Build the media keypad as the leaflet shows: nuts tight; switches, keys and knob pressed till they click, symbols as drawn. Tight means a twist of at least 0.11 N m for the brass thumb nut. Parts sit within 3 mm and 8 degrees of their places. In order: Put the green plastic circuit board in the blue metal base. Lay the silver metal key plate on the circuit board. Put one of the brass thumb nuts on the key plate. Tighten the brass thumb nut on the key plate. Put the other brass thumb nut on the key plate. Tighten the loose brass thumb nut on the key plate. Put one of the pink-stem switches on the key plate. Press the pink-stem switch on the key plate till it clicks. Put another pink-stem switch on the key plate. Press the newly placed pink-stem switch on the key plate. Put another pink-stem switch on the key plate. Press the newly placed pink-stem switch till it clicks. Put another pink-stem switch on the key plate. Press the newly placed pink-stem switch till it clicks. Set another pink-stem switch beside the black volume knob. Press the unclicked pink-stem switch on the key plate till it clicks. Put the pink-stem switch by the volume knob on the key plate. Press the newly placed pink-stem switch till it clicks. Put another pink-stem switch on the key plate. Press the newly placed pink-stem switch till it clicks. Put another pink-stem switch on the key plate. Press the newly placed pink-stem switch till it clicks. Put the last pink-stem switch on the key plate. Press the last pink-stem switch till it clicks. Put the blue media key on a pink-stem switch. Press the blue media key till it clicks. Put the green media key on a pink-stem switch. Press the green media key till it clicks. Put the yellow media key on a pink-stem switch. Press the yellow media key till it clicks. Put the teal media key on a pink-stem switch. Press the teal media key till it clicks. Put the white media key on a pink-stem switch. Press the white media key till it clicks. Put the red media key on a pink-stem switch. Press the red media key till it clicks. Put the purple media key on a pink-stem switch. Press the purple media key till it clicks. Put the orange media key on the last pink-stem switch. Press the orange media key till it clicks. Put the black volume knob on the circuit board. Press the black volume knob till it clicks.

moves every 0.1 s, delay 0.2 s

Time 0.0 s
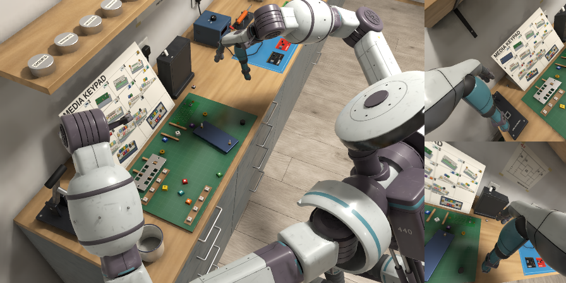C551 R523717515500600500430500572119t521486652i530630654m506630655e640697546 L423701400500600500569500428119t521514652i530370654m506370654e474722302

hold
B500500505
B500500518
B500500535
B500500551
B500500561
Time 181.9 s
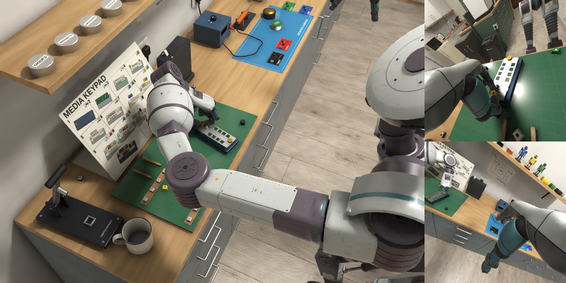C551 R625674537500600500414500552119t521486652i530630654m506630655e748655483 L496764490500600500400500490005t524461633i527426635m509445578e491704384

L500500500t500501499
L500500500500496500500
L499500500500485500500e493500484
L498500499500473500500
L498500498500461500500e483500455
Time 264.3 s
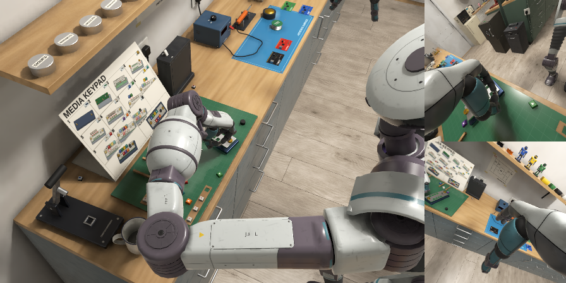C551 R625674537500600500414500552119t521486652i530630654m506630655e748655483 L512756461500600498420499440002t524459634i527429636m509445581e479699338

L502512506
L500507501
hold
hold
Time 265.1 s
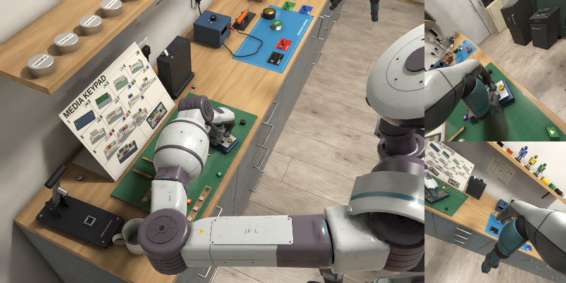C551 R625674537500600500414500552119t521486652i530630654m506630655e748654483 L514761470500600501436501423002t524459634i527429636m509445581e479700340

L500505499500499500500
L500509499500498501500
L499510500
L499507500
hold
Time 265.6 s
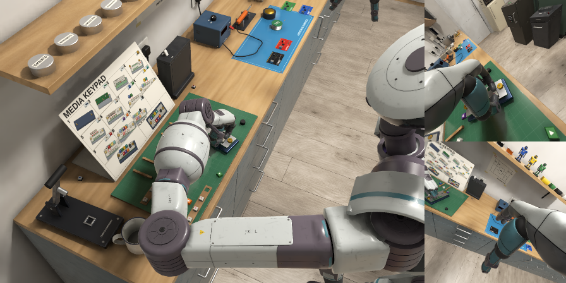C551 R625674537500600500414500552119t521486652i530630654m506630655e748654483 L514763469499600501437500422002t524459634i527429636m509445581e480701340

hold
hold
Lt501498499i500501499
Lt499500500i500501500
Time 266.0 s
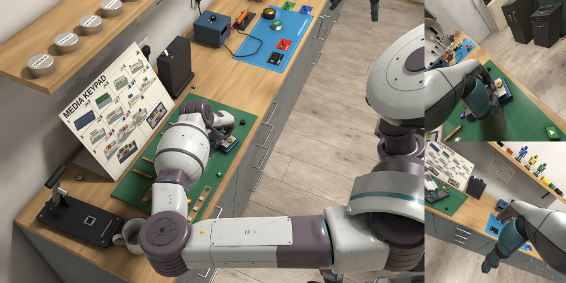C551 R625674537500600500414500552119t521486652i530630654m506630655e748654483 L514764469499600501437500422002t524459634i527429636m509445581e480702340

Lt500501500i500499500
hold
Lt500502500i500498500
Lt500504500i499494500m500501505
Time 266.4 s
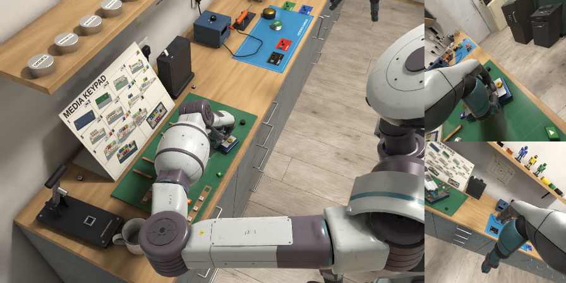C551 R625674537500600500414500552119t521486652i530630654m506630655e748654483 L514765469499600501437500422002t524460634i527429636m509445581e480702340

Lt501505500i499492500m500500507
Lt501503500m500501509
Lt500501500m500500506
Lm500500504
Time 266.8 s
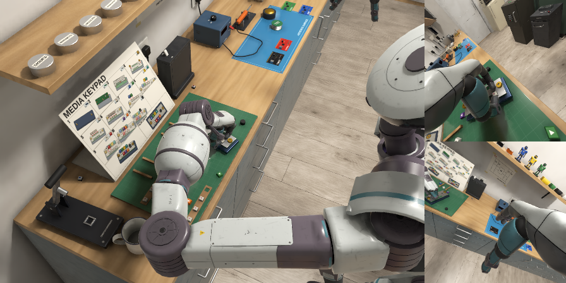C551 R625674537500600500414500552119t521486652i530630654m506630655e748654483 L514765469499600501437500422009t524464634i527422636m509446587e480702340

L500498500
L500493500
L497490497501500499500m500500501
L492492491502500497500
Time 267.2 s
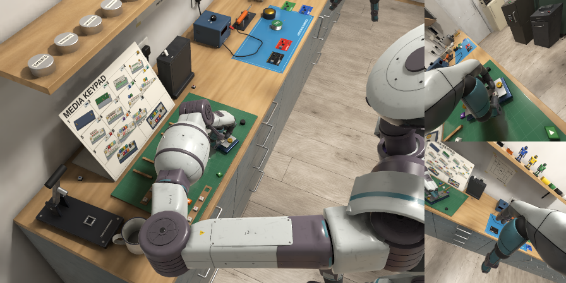C551 R625674537500600500414500552119t521486652i530630654m506630655e748654483 L514764469499600501437500422011t524464634i526420636m509446592e480702340

L490498488503501497500
L492505491502501498500e500504487
L496509495
L498510499500500499500
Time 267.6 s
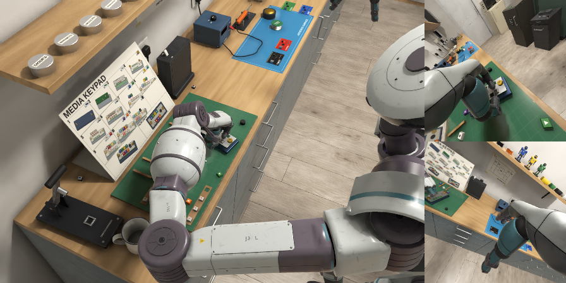C551 R625674537500600500414500551119t521486652i530630654m506630655e748655483 L511761466502600504436505423011t524464634i526420636m509446593e480703335

L500512500i499500500
L499515499
L498515499i499499502
L498513498i499499504
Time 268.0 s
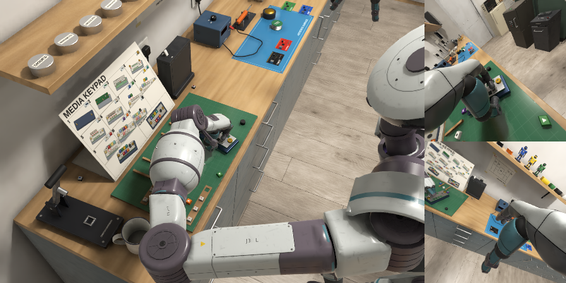C551 R625674537500600500414500552119t521486652i530630654m506630655e748655483 L511764466504600505436506423010t524464634i526421633m509446593e480704333

Li499498506
hold
Li498498507
hold
Li498497507
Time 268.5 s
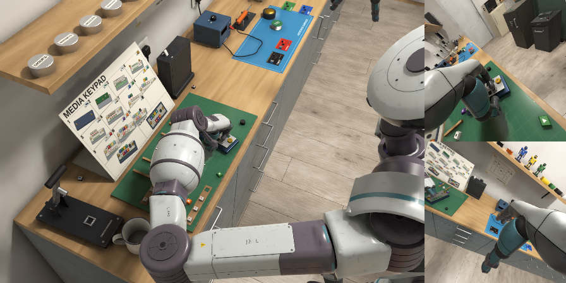C551 R625674537500600500414500552119t521486652i530630654m506630655e748655483 L511764466504600506437507423010t524464634i527421632m509446593e480705333

L498511498
L498505498i498496507
L498497499
L498488499
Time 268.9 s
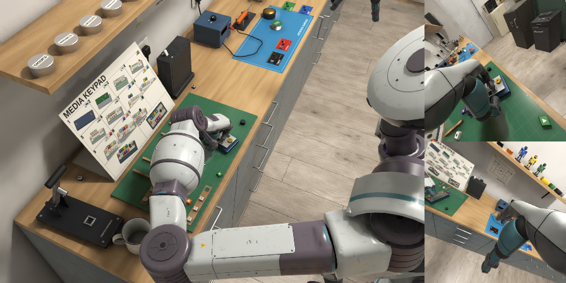C551 R625674536500600500414500552119t521486652i530630654m506630655e748655483 L511763466504600506437507423010t524464634i526421634m509446593e480705333

L497484494499506501500e498489499
L496485482499515501500i500501498e499491496
L494492470499524501500i501502496e500498493
L491497462499530501500i501502496e501502492
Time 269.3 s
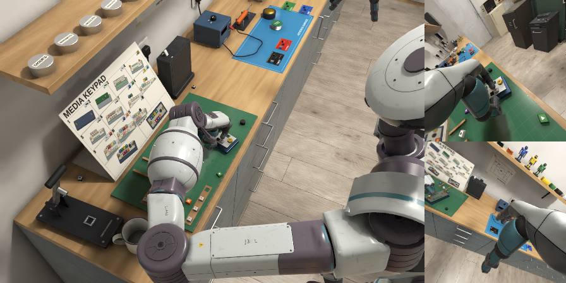C551 R624674537500600500414500551119t521486652i530630654m506630655e748655483 L510759464504600505434506425012t524464634i525418640m509446593e479702332

L489500458499533501500e500501494
L489500457498534501500e500498496
L490501457497534501500i500500499e499495498
L490500458498534501500e499494498
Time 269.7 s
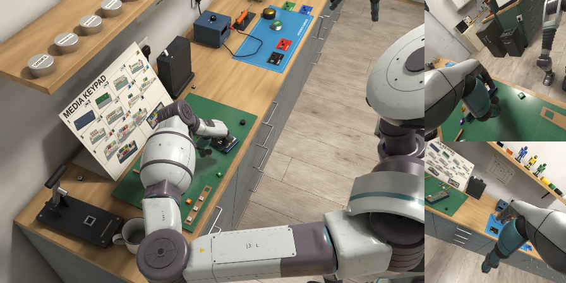C551 R625674537500600500414500552119t521486652i530630654m506630655e748655483 L507756449503600504409504458011t524464634i526420636m509446593e480702328

L490501457498534502500e499494496
L489500457498534502500e499492495
L491505461498531502500
L493515468498525501500
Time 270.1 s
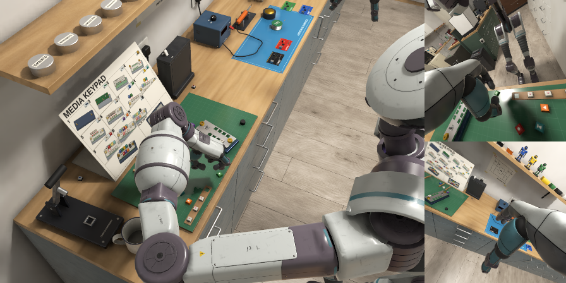C551 R625674537500600500414500552119t521486652i530630654m506630655e748655483 L502757430501600502400501507010t524464634i526420635m509446593e480700325

L495522478498517501500
L497521490498508501500
L499515498
L501507500499501500500
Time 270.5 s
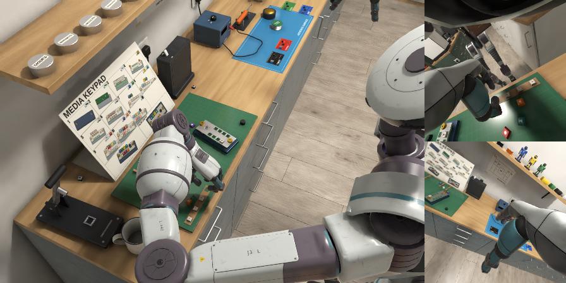C551 R625674537500600500414500552119t521486652i530630654m506630655e748655483 L499762416500600502409500542010t524464634i526420635m509446593e480701322

hold
hold
hold
hold
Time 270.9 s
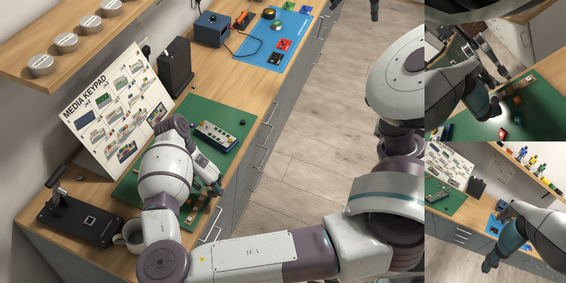C551 R625674537500600500414500552119t521486652i530630654m506630655e748655483 L499766416500600501411500545010t524464634i526420635m509446593e480703323

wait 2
L497505495500499500500
L494510490500498500500e502501488
L495513490500498500500e502501490
L497512494
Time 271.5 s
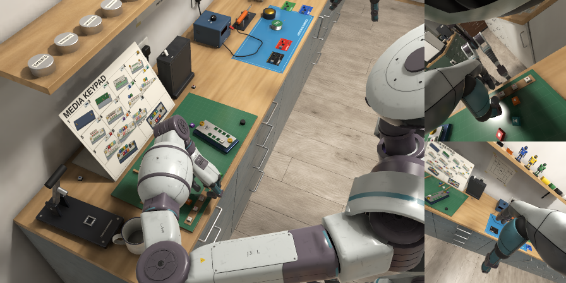C551 R625674537500600500414500552119t521486652i530630654m506630655e748655483 L498767414500600500410500544010t524464634i526420635m509446593e480703322

L499509498500499500500
hold
hold
hold
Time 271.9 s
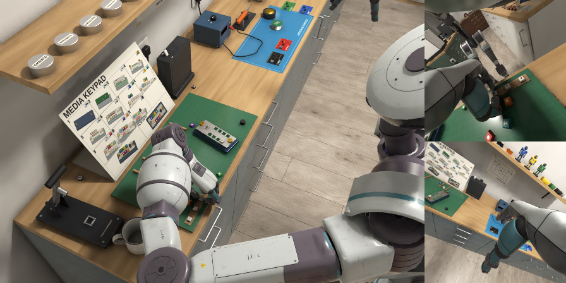C551 R625674537500600500414500552119t521486652i530630654m506630655e748654483 L497771412500600500409500542010t524464634i526420635m509446593e481704319

Lt500499499i500501500
Lt500496499i500505500
hold
Lt500496500i500505500
Li500505500
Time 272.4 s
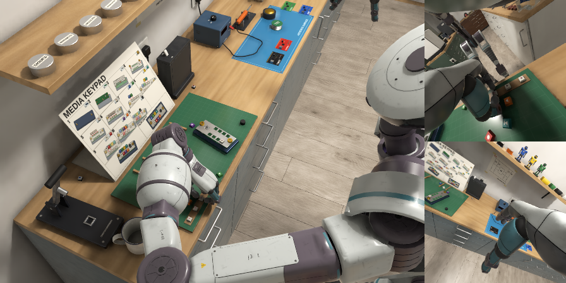C551 R625674537500600500414500552119t521486652i530630654m506630655e748654483 L497771412500600500409500542007t524462633i526423635m509446593e481704319

Lt500498500i500505500
Lt500497500i500505500
Lt500497500i500500499
Lt500500499i500501499
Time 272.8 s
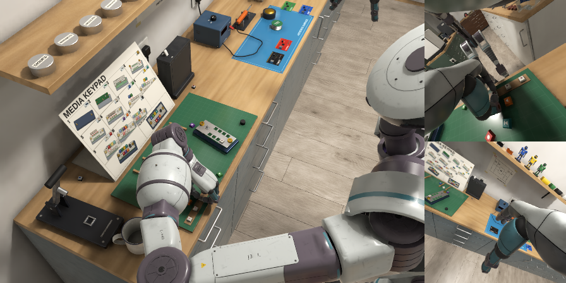C551 R625674537500600500414500552119t521486652i530630654m506630655e748654483 L497771412500600500409500542001t524459633i527428636m509446593e481704319

Lt501498498i501503498m500500498
L500500500i501504498m500501496
L500495500i501505498
L499489500t500497499m500500496
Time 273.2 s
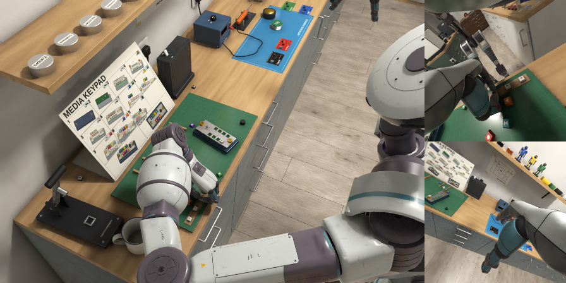C551 R625674537500600500414500552119t521486652i530630654m506630655e748654483 L497771412500600500409500542001t524458633i527428635m509446592e481704319

L500480500i500504499m500500496
L501474501500499500500m500500496
L502471509500494500500m500500496e497486503
L504474520500488500500e496487510
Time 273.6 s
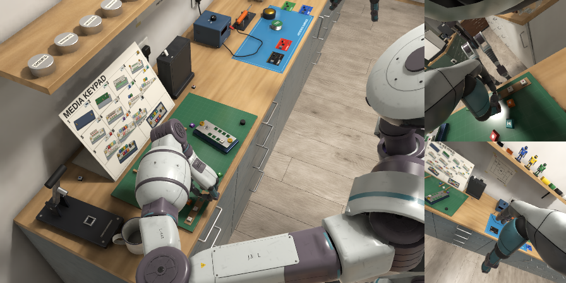C551 R624674537500600500414500552119t521486652i530630654m506630655e748654483 L497765412500600501409500542001t524459633i527429635m509446587e481702319

L508484535500479500500m500499497e497496515
L510495546500471499500e499504519
L512500552500468499500e500506519
L512501552501467500500e500505517
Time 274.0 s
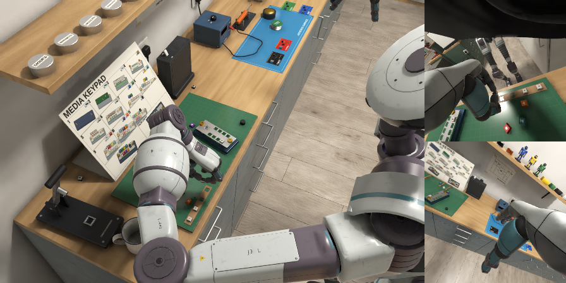C551 R625674537500600500414500552119t521486652i530630654m506630655e748655483 L499756423499600500402499519002t524459633i527429636m509446583e479698322

L512501552502467500500e500505515
L512500552502467500500e500503515
L512500552502467500500e500501515
L512500552502467500500e500500516
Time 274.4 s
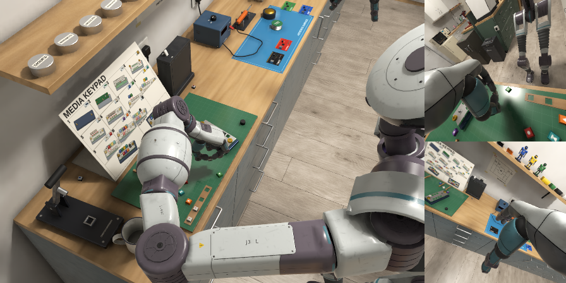C551 R625674537500600500414500552119t521486652i530630654m506630655e748654484 L504756446500600499404499471002t524459633i527429636m509445582e479700331

L511503549502469500500e500499516
L511507543502473501500e500498516
L507511527503482501500e501502509
L503513512503492501500
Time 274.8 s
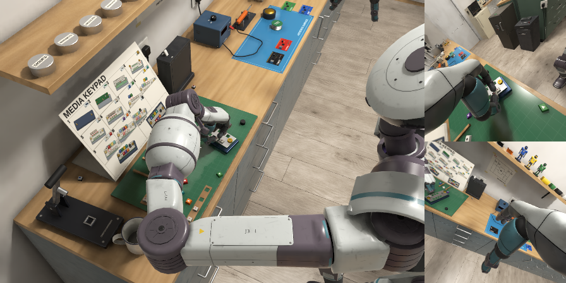C551 R625674537500600500414500552119t521486652i530630654m506630655e748655483 L509757467500600498428499431002t524459633i527429636m509445582e479699340

L500510502
hold
hold
hold
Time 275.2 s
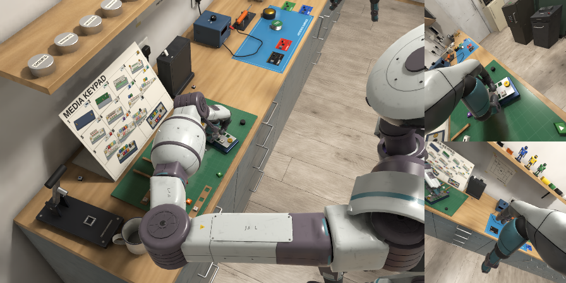C551 R625674537500600500414500551119t521486652i530630654m506630655e748655483 L510761472500600500436500423002t524459633i527429636m509445582e480700343

hold
hold
L500500500
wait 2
L500505500500499500500
L500509499
